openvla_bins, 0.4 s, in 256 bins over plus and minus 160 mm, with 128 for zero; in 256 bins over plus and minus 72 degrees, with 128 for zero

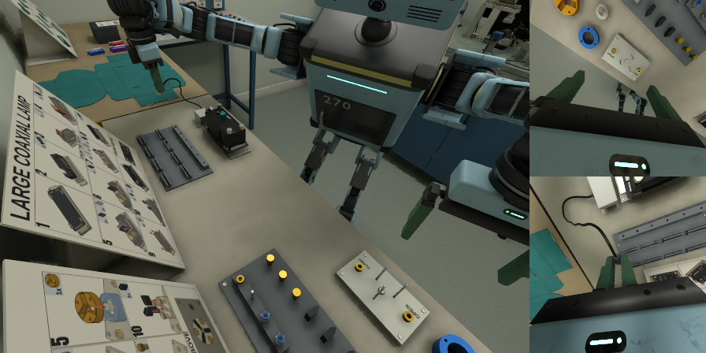R -299 -257 732, 2 68 74, 48 64 -60, 13. L 257 100 347, -5 71 70, -85 -40 34, 110. Base. Camera 1349, 6 -71 -70

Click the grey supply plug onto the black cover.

209 137 131 147 165 106 0 128 128 128 128 128 128 255 128 128 128
